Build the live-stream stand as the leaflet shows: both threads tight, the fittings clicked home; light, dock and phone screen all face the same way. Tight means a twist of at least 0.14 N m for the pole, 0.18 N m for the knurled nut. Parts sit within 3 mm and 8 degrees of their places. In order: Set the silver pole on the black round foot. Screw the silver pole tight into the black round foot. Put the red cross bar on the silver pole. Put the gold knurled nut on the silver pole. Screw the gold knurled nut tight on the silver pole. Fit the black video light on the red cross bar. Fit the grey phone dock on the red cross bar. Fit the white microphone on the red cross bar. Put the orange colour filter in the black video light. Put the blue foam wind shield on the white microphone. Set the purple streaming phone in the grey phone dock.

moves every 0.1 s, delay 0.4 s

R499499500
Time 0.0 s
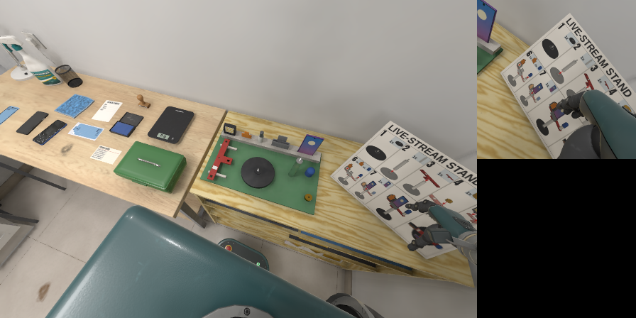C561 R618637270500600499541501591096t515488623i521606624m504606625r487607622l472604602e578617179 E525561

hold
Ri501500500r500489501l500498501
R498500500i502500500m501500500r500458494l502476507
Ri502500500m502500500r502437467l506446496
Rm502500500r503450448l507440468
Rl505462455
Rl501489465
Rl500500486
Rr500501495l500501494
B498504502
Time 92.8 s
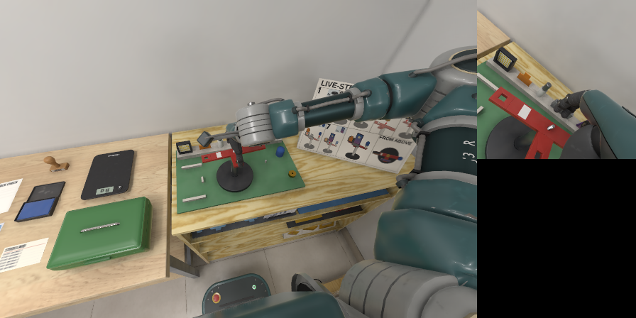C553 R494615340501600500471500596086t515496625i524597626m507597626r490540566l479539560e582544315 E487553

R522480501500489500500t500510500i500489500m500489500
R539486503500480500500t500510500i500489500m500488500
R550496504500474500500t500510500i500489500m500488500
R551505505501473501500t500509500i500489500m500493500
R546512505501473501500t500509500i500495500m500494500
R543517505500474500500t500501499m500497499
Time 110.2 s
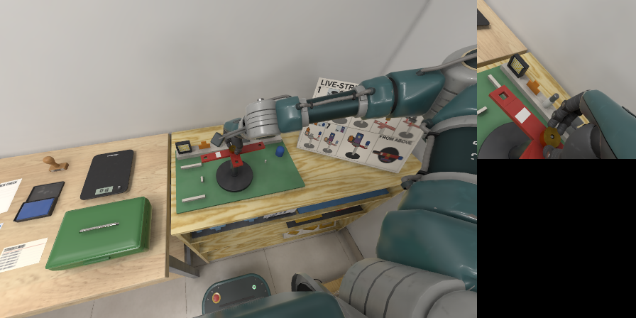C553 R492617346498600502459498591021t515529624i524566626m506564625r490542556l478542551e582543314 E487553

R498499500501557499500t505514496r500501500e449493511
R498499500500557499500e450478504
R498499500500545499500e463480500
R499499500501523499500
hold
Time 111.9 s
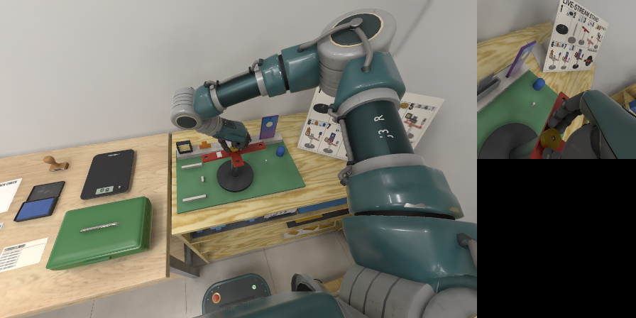C553 R493617346503600500594497533027t514526624i524569626m506567625r490543556l478542551e542538327 E487553

R499500498500488500500r500499502l500500503
R499500498500465500500r500500502l500500502
R500499498500449500500r500500502e529486493
R501499498500444500500r500500502
R500499498500443500500r500500502l501500501e545491487
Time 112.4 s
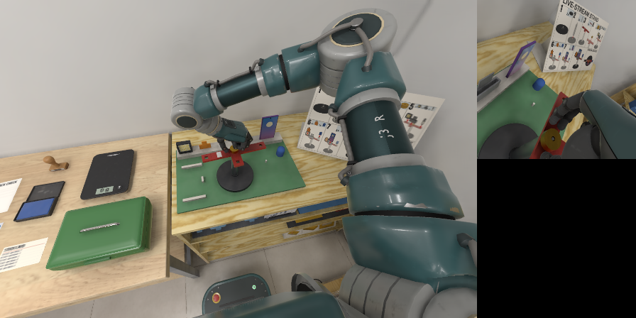C553 R493617346503600500594497535039t515520624i524574626m506573625r490541562l478540557e542538326 E487553

R499500498500443500500
R498499498500443500500l500499501
R499499499500443500500r500499501l500499501e561513476
R500499499501446501500
R500500499500452501500
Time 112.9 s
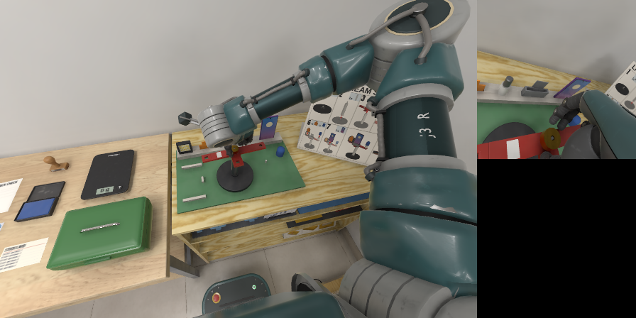C553 R493618346501600502527498596039t515520624i524574626m506573625r490541565l479540559e557533323 E487553

R499500499500456501500e520492484
R498499500500464501500
R499498500500473501500
R500499500500477501500
R500499501500478501500e504506499
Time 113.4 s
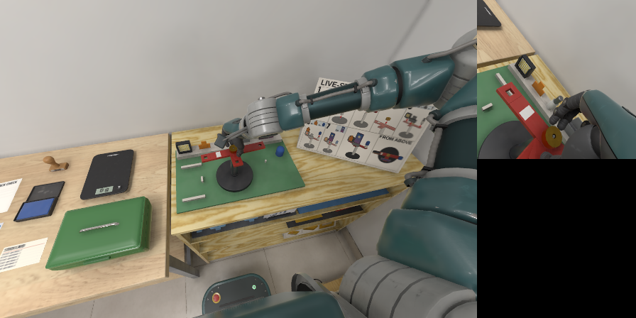C553 R492617346499600502437498577039t515520624i524574626m506573625r490540566l479539560e582536312 E487553

R499499501501478500500e511525501
R499500499500475500500e514541503
R499500498500470500500e511548505
R499500498500467500500e504547507
R499500499500462500500e493540511
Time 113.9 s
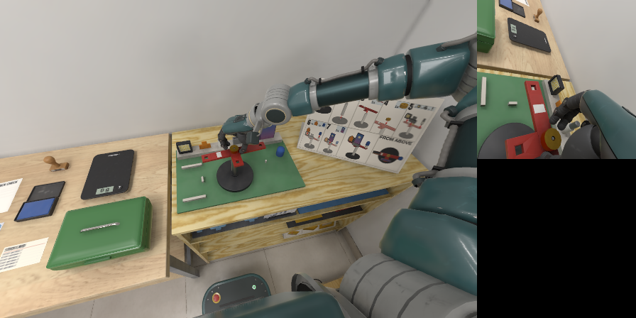C553 R493617346497600501408497538039t515520624i524574626m506573625r490540566l479539560e584531309 E487553

R499500499500453500500
R499499499500446500500
R498499499500443500500
R498500499500443500500e450507525
R498500499501443499500e447499522
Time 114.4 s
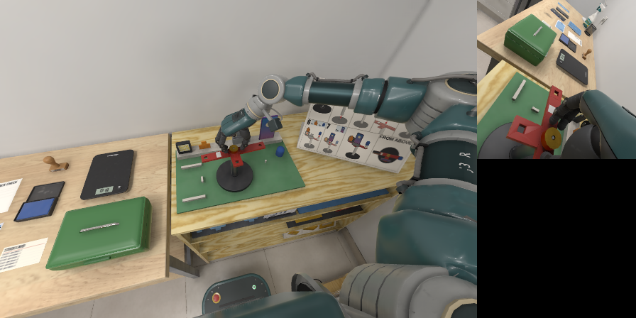C553 R492617346497600499402496479039t515520624i524574626m506573625r490540566l479539560e586552313 E487553

R499499499501442499500e446492518
R499499499501442498500
R499499499501443498500e454490509
R499500499501443498500e458479505
R500499500502451498500e466472502
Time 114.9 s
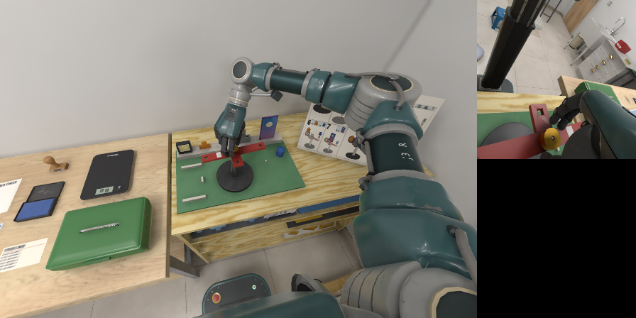C553 R492617346497600496468495405039t515520624i524574626m506573625r490540566l479539560e565558324 E487553

R500499500502473498500
R501499500501491499500
hold
hold
Rt500504500i500495500m500496500
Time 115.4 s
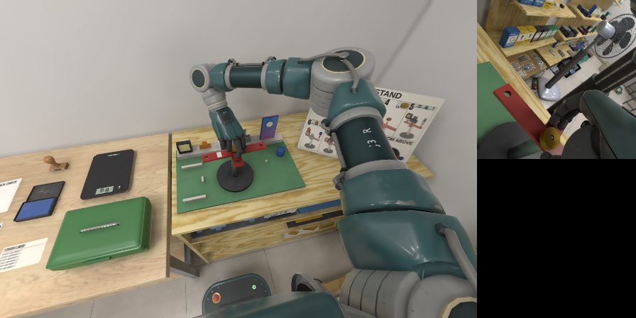C553 R493617346501600496559496419039t515520624i524574626m506573625r490540566l479539560e543550328 E487553

R498499498t500510500i500489500m500490500
Ri500491500m500492500
Rt500505499i500497499m500498499r500500499l500500499
Rt501509497i499496498m500497498r500500497l501500498
Rt501514496i499494498m500494498l501500497
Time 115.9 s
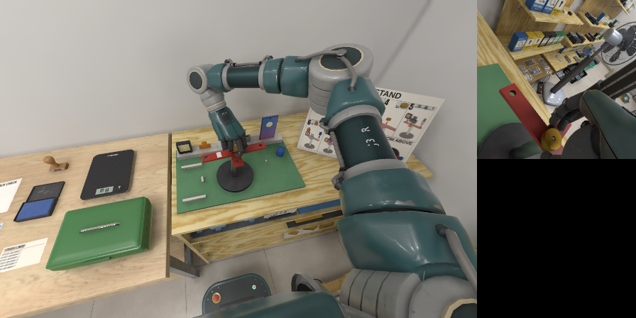C553 R493617346501600496561496421034t515522624i524571626m506571625r490540566l479539560e542549328 E487553

R500499498500509500500r500500497
R500499498500530500500r500500497l501500497e513503499
R500500498500548500500i499494498m499494498r500500497
R500500498500556500500r500500497l501500498e535505495
R500499498500557501500r500500497l500500498
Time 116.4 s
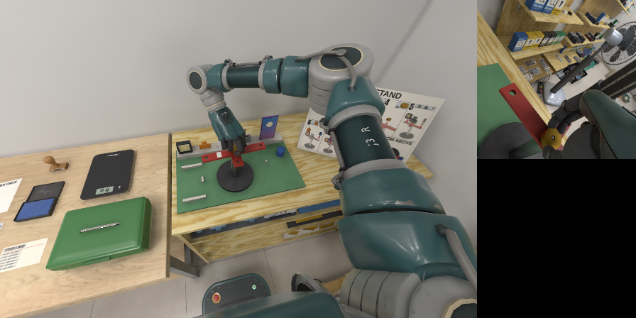C553 R493617346501600496560496420022t515528624i524565625m507566625r490540563l479539557e542549328 E487553

R500499498501557501500e548501488
R499499498500557501500t502513497r500501498l500501498
R499499499500557501500e550494479
R499500499500557501500
R499500498501558500500r499501499l500501499e543486474
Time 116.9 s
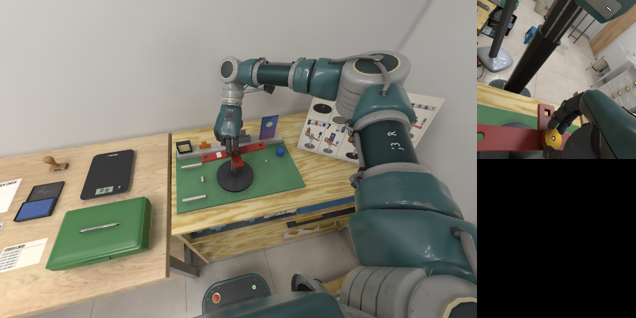C553 R493617346499600496475496403022t515528624i523564625m506565625r491540559l479539554e556551326 E487553

R499499498501554500500
R499500499501544501500e520478482
R499500499501536501500i499494499r500501499l500501499
R499500499501532500500e497463491
R499500499500527500500
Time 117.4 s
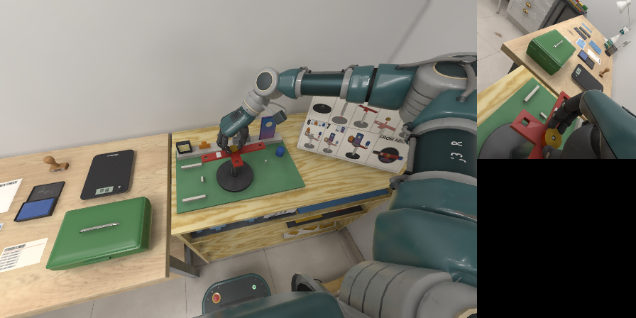C553 R492617346497600499403497474022t515529624i524565625m506566625r490541557l479540552e580547316 E487553

R499500499500521500500
R500500499500518500500e483471497
R500500498500517500500e492488498
R499500498500517500500
R499500498500517500500e513518501
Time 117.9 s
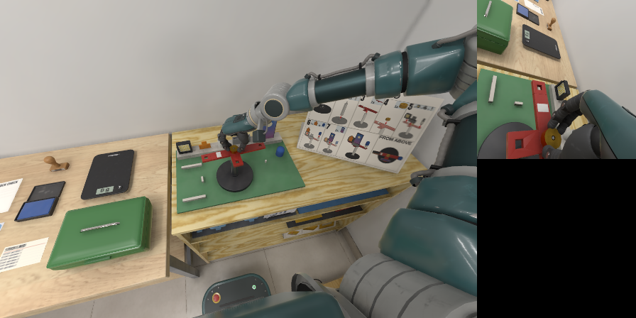C553 R493617347497600501406497533022t516528624i524565625m506566625r490542556l478542551e583530310 E487553

R499500498500518500500e515528503
R499501498500528500500e515539506
R499500499500541500500t500512497r500501500e505543512
R499500499500551500500
R499500499501555500500
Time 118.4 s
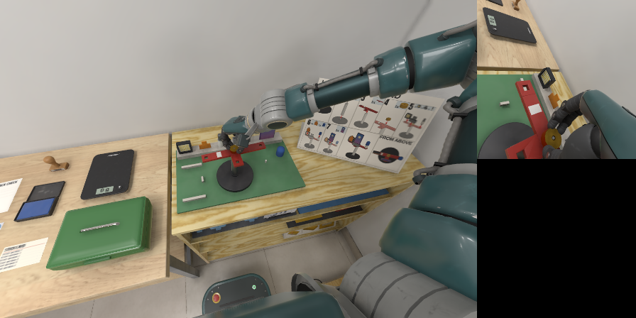C553 R493617346497600501420497560022t515529624i523565625m506566625r490542556l478542551e581526309 E487553

R499500500501557499500e450501527
R499500500500558499500
R500500500500558499500e444498520
R500500499500557500500
R500500499500557499500e453501511
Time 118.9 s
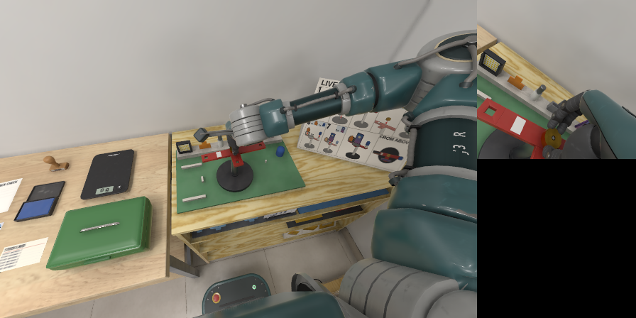C553 R493617346499600503490497599022t515529624i524565625m506566625r490543556l478542551e577540317 E487553

R501500499499557499500e454488505
R500500498500543499500e466486501
R500499498500521500500
hold
hold
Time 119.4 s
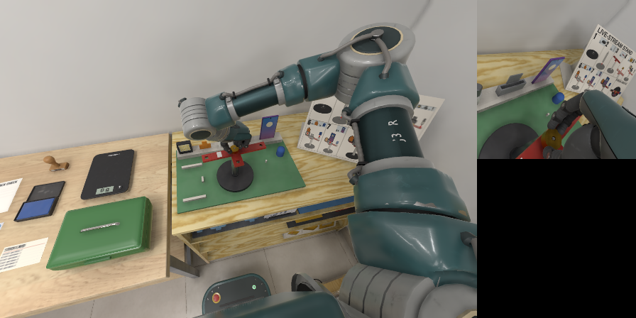C553 R493618346502600501581497559022t514528624i523564625m506565625r490543556l478542551e550542326 E487553

Ri499496499
Rt501506498i500498499m500497499
Rt500499500i500500499m500501500
Ri500501500
Rt500499500i500502500m500502500
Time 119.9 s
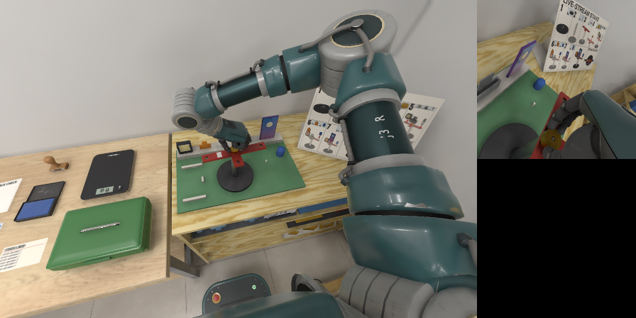C553 R493618346503600500594497533022t514528624i523564625m506565625r490543556l478542551e542538326 E487553

Rt500499500i500503501m500503500
Rt499497500i500503500m500504500
Rt500494500i500507500m500505500r500498503l500499501
Rt500495500m500504500r500498506l500498505
Rt501498500r500498506l500499504
Rr500500502l500499503
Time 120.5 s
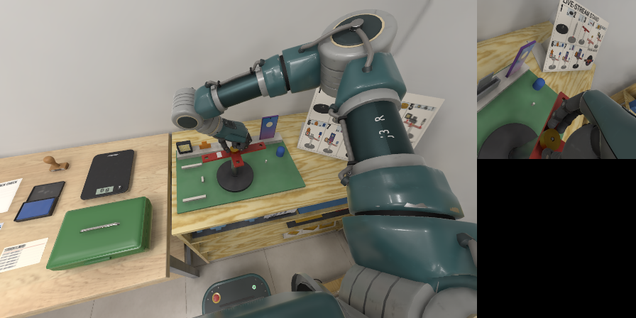C553 R493617346503600500594497533028t515525624i524567625m506568625r490543556l478542551e542538327 E487553

R499500499500486500500r500500502l501498503
R499500499500463500500r500500502l501499503
R500499498500448500500e529486492
R501498498501444500500r500500502l500500502
R500498498501443500500r500500502e545489486
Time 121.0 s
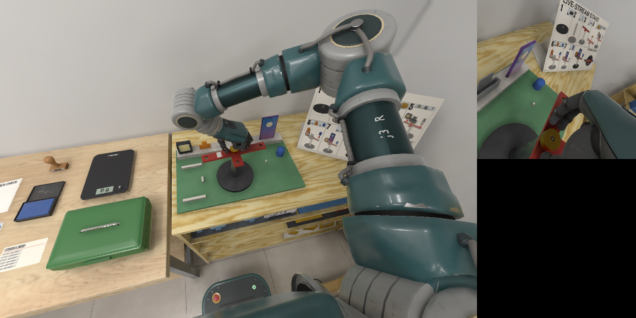C553 R493618346503600500594497535038t515520624i524573625m506573625r490541562l478540555e542538327 E487553

R499500498500443500500l500500501
R498500498500443500500
R499500498500443500500e560516477
R500499499500446500500
R500499499500452501500
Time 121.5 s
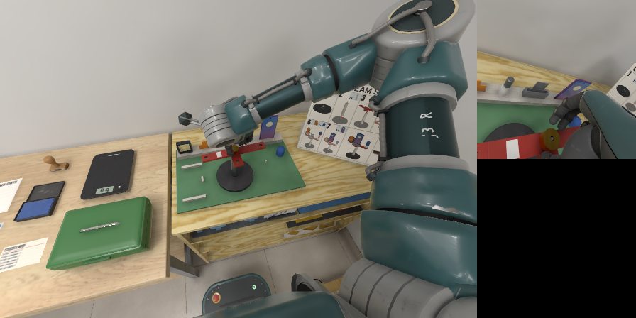C553 R493617346501600502525498597038t515520624i524573625m506573625r490540565l479538559e558532322 E487553

R499499499500457501500e519494484
R499499500500466501500
R499498501500474501500e499484494
R499499500500478501500
R499499500501479501500e504505499
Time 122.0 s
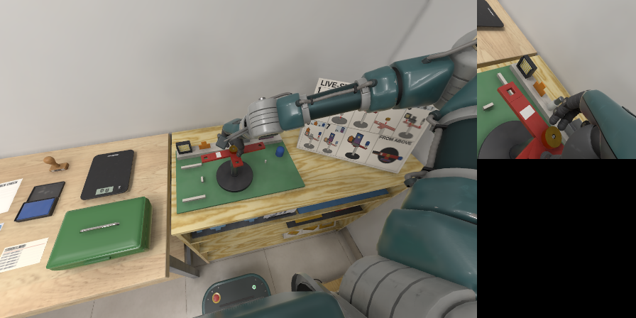C553 R492618346499600502435498576038t515520624i524573625m506573625r490540566l479539559e582536312 E487553

R500499500501478500500e512525501
R500500499500474500500e514540503
R500500499500470500500
R499500499500467500500
R498499498500463500500
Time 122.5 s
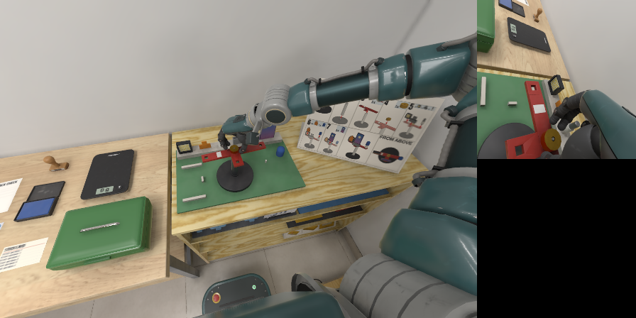C553 R493617346497600501408497538038t515520624i524573625m506573625r490540566l479539559e584531309 E487553

R498500498500455500500
R499500499500448500500e469518522
R499500499500444500500
R498499499500443499500e452507524
R498499499500443499500
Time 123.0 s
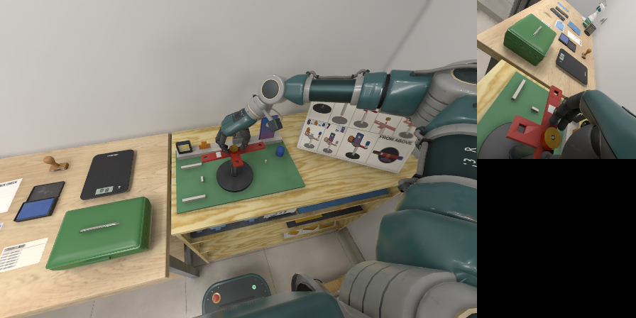C553 R493617346497600499402497480038t515520624i524573625m506573625r490540566l479539559e585548313 E487553

R499499499501442499500e447499518
R500501498501442499500
R500500499501443498500e453496510
R499500499501443498500e459492506
R499499500501449498500e467483502
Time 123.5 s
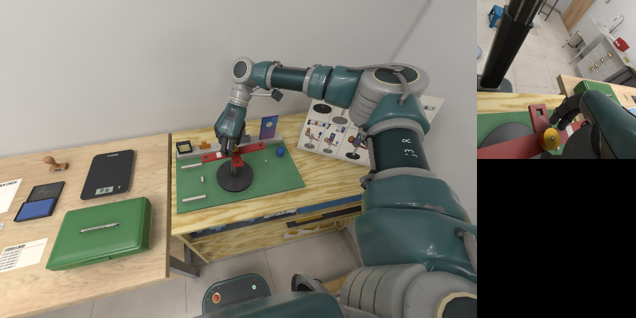C553 R492617346497600496466495406038t515520624i524573625m506573625r490540566l479539559e565555324 E487553

R500500500501470498500
hold
hold
hold
hold
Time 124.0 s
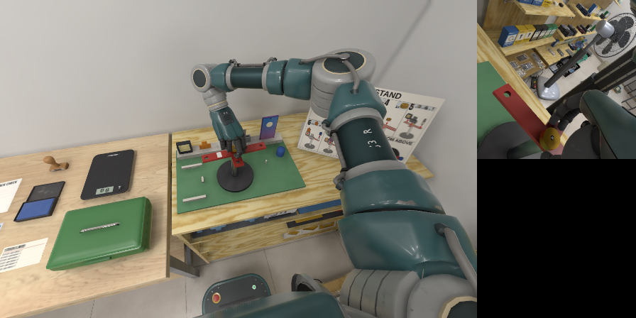C553 R493617346500600495558496419038t515520624i524573625m506573625r490540566l479539559e544551328 E487553

R498499498t500501500
Rt500507500i500494500m500494500
Rt500512500i500489500m500489500
Rt500505500i500494500m500495500
Rt500504499i500500499m500501500
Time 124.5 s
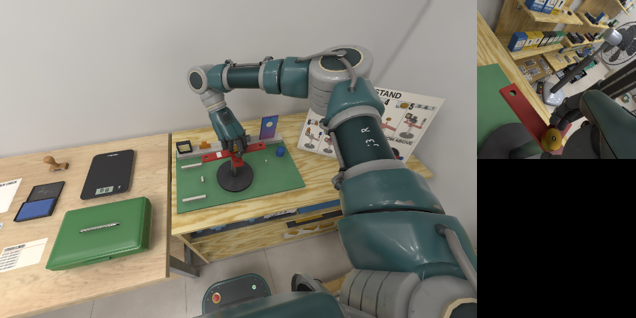C553 R493617346501600496561496421038t515520624i524573625m506573625r490540566l479539559e542550328 E487553

Rt501509497i499500499m500500498r500500497l501501498
Rt501513496i499497499m500497498
R500500498500516500500r500500497l501501497e506500499
R500499497501539500500t501513497i500495499m500495499r500500497
R501499497500553500500l500500498e530507497
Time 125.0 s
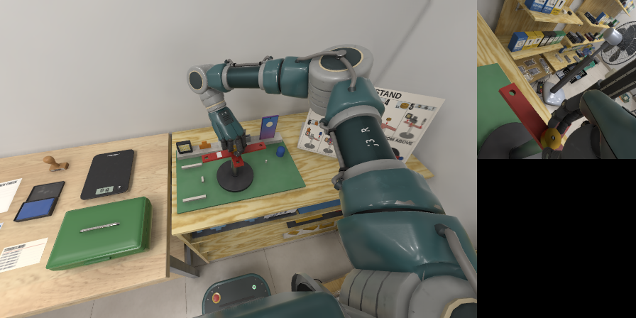C553 R493617346501600496561496421025t515526625i524567625m506567625r490540566l479539559e542549328 E487553

R500499497500557501500i499494499r500500497l500500498
R499499497500558501500i499496499l500500498e545501490
R499499497500558501500r500501497l500501498
R499499498500558501500t503514496l500501498e550497482
R499500498500558501500
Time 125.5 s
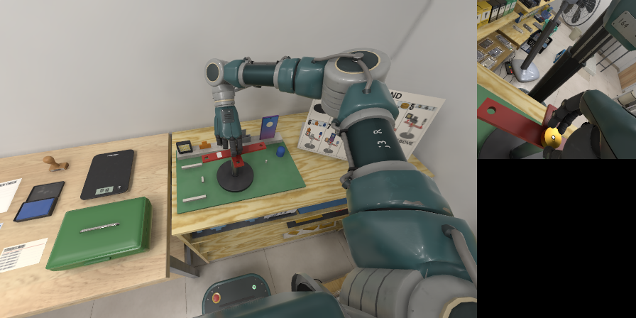C553 R493617346500600496509496400023t514528624i524565625m506566624r490540561l479540555e549550327 E487553

R499499497500558501500r499501498l500501498e547492475
R499499497500558501500e540484474
R498499497500551502500
R498499498500541502500
R498500498500534501500e503471490
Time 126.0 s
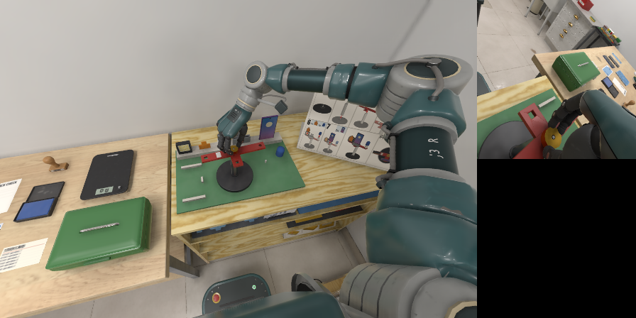C553 R492618346498600499418497443022t515528624i523566625m506566624r490541558l479541552e573549320 E487553

R497500498500531500500
R497499498500526500500
R498499499501520501500
R498499498501517501500e485474497
R498499498500516500500e498493498
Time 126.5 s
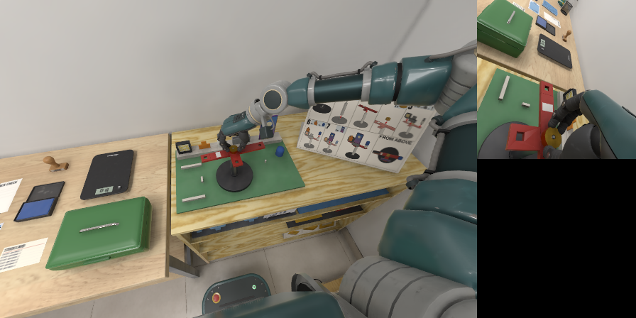C553 R492618346497600500402497518022t515528624i523566625m506566624r490542556l478542551e585538311 E487553

R498500498500517500500
R498500498500517500500e514522502
R498500498500521500500e516531503
R497500498500533500500e512542508
R498499499501545500500e498541515
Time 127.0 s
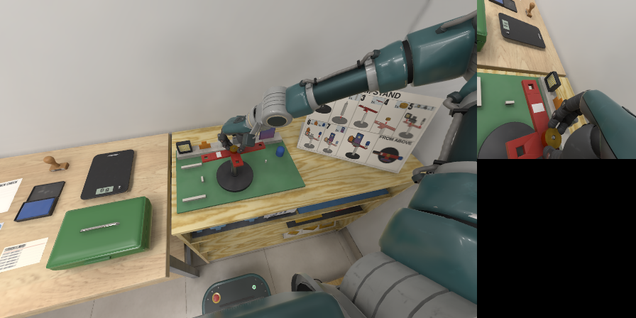C553 R493618346497600501414497551022t514528624i523566625m506566624r490542556l478542551e578523309 E487553

R498499500501553501500
R498499500501556501500t504512497i499495499r500501500e461508525
R498499500501557500500
R498499500500558500500e444500523
R498499500500558500500e444499519
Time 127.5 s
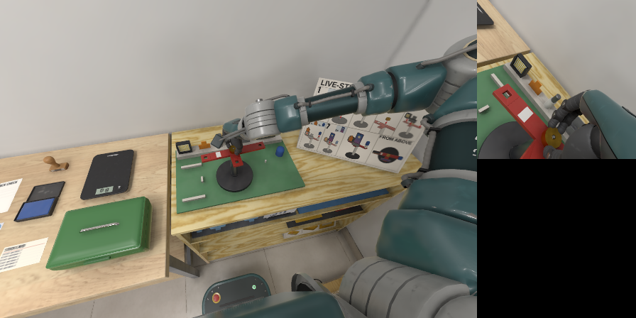C553 R492618346499600502456498590022t514529624i523566625m506566624r490542556l478542551e582539313 E487553

R499499500501558499500e449502514
R499499499500558499500e453498509
R500499499500555499500t501513497i500495499m500494499e456485503
R500499499500537499500e470482499
hold
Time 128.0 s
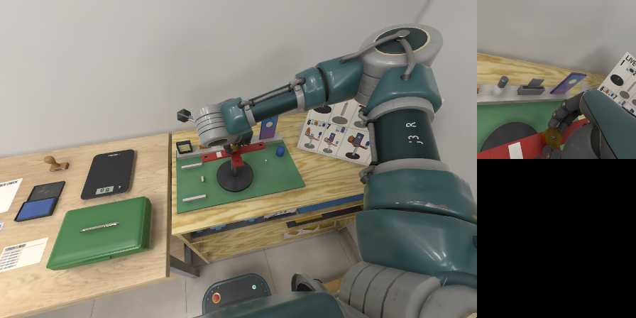C553 R493618346501600502555498583022t515528624i523566625m506566624r490543556l478542551e558541325 E487553

R500499498500503500500t501510498m500494498
Rt501508498i499497499m500495498
Rt501510497i499496499
Rt501509497i499497499
Rt500504500i500499500m500498500
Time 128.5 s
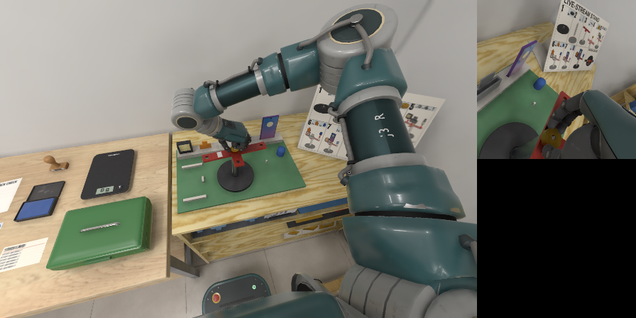C553 R493618346503600500594497534022t516529624i524565625m506566625r490543556l478542551e541536326 E487553

Rt500499500i500501500m500501500
Rt500499500
Rt500498500i500502500m500502500
Rt500498500i500502500m500503500
Rt500495500i500505500m500505500r500500501l500500501
Rt499494500i500505500m500505500r500499502l500500503
Rt499496500i500504500r500498506l500499503
Rr500499504l501498505
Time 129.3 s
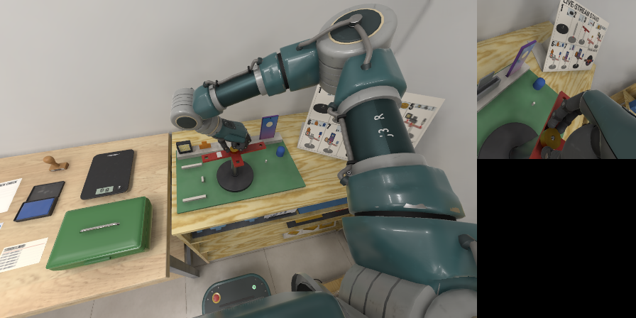C553 R493617346503600500594497534026t516526624i524567625m506567625r490543556l478542551e541536326 E487553

R500499499500498500500i500501500l501498504
R500499499500479500500r500500502l500500503
R500498499500457500500l500500502
R500498498501446500500r500500502l500500502e532486492
R500499497501444500500r500500502
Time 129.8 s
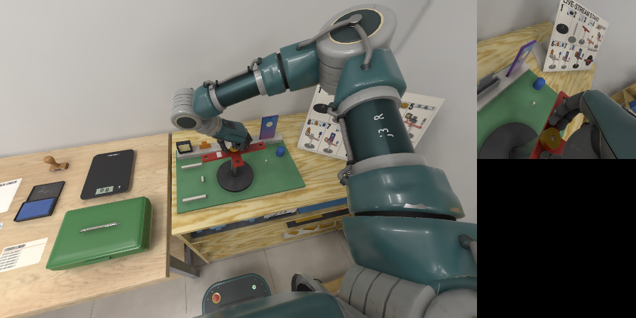C553 R493618346503600500594497534037t515520624i524572625m506573625r490541561l478540555e541536326 E487553

R499500498500443500500r500500502e546492486
R499500498500443500500
R499499498500443500500r500499501e562513479
R500499498500444500500r500499501
R500500500501448500500
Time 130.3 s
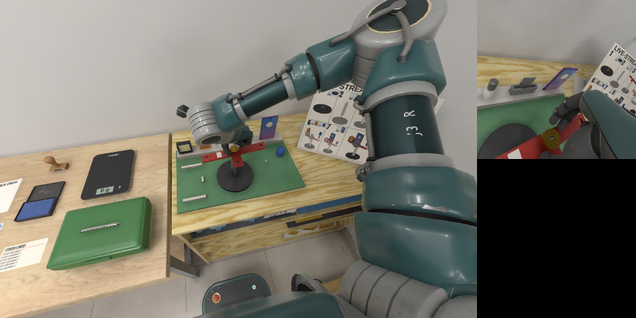C553 R493618346502600502549497587038t515520624i524573625m506573625r490541564l478539559e554532323 E487553

R499500499500454501500e528497481
R498500499500460501500
R499498500500468501500
R500499500500476501500
R500499501500480501500
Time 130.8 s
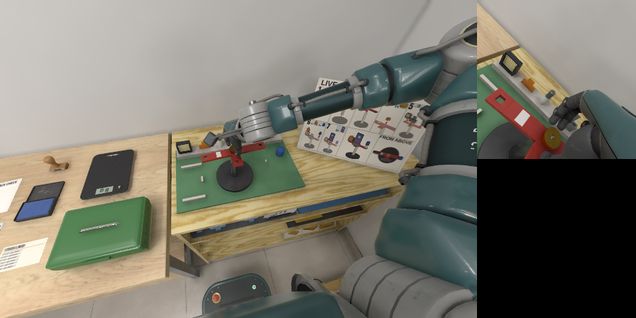C553 R492617346500600502451498587038t515520624i524573625m506573625r490540566l478540559e580535313 E487553

R499499501500480500500e502506501
R498499500501479500500
R499501498500475500500e517543503
R500500498500470500500e514552505
R500500498500467500500e506549507
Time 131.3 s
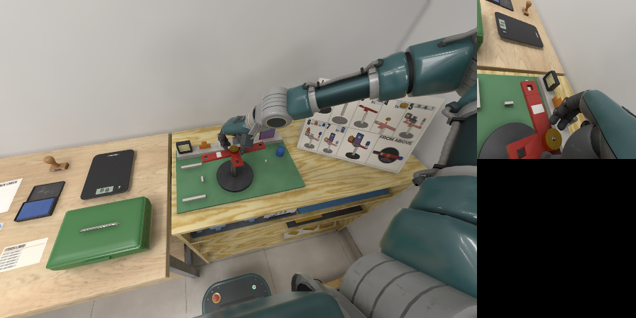C553 R492617346497600501412497548038t515520624i524573625m506573625r490540566l478540559e582528309 E487553

R499499499500463500500e494541511
R499500499500454499500
R498500499500446500500
R498499499500443500500
R498499499500443500500e451506524
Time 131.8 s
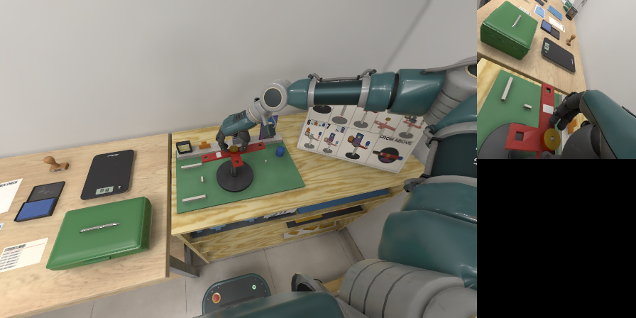C553 R492617346496600500400496501038t515520624i524573625m506573625r490540566l478540559e587547311 E487553

R499500498501442499500
R499499499501442499500e446494518
R499499499501443498500
R499499499501443498500e452489510
R499501499501443498500e457483506
